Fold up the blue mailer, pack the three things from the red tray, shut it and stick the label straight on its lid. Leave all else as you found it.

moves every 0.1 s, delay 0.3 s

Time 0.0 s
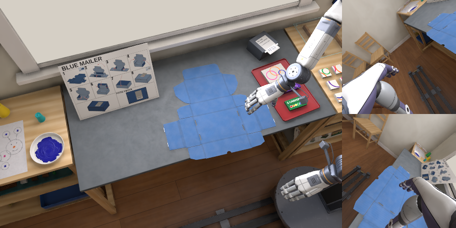C563 R599786400500600500404500471096t515488623i521606624m504606625r487607622l472604602e662683456 L624794316500600500596500529096t515512623i521394624m504394625r487393622l472396602e692800280

hold
B501500498
B503500494
B506500487
B510500480
B513500473
B516501466
B520502459
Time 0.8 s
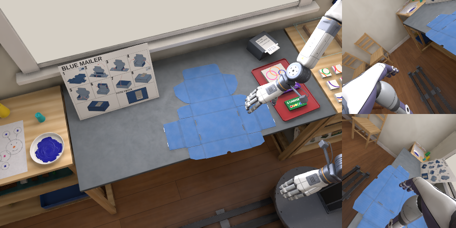C563 R600786402500600500404500473096t515488623i521606624m504606625r487607622l472604602e663683456 L623794318500600500596500527096t515512623i521394624m504394625r487393622l472396602e690800280

B524502454
B527503449
B531505443
B535507437
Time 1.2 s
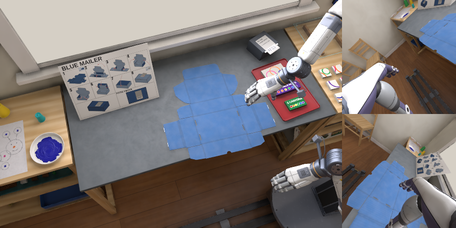C563 R601786411500600500402500482096t515488623i521606624m504606625r487607622l472604602e668683459 L615794325500600500598500518096t515512623i521394624m504394625r487393622l472396602e678800281

B538509433
B541512428
B543515426
B545519422
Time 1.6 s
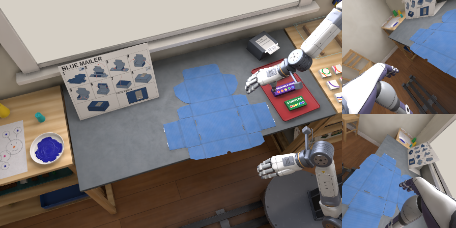C563 R603786424500600500400500499096t515488623i521606624m504606625r487607622l472604602e678683460 L603794337500600500600500501096t515512623i521394624m504394625r487393622l472396602e658800283

B546523419
B547526417
B547530416
B546534414
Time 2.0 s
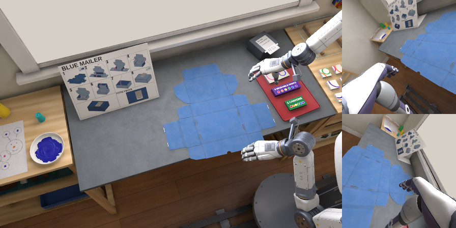C563 R608786437500600500402500520096t515488623i521606624m504606625r487607622l472604602e689683456 L589794352500600500598500479096t515512623i521394624m504394625r487393622l472396602e631800287

B545537413
B542539414
B539542413
B536544414
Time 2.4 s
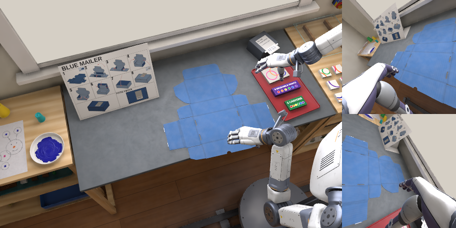C563 R616786444500600500410500544096t515488623i521606624m504606625r487607622l472604602e699683442 L577794366500600500590500456096t515512623i521394624m504394625r487393622l472396602e602800293

B532545415
B528546417
B524544421
B520543424
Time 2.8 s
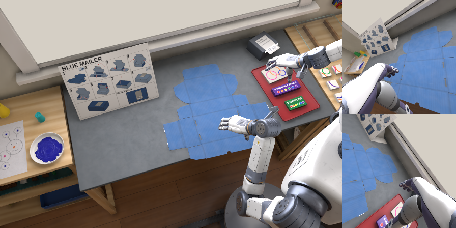C563 R627786443500600500424500565096t515488623i521606624m504606625r487607622l472604602e707683421 L569794378500600500576500435096t515512623i521394624m504394625r487393622l472396602e575800301

B516541428
B513538431
B509536435
B506532441
